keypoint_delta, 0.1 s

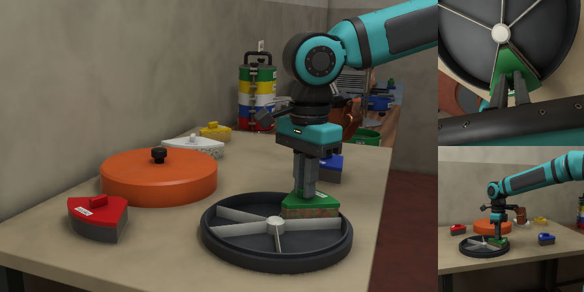R 152 286 730, 1 100 0, -56 0 83, 12. Camera 354, 0 28 96, 100 -1 0

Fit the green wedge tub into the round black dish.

R500506500497499504503499497
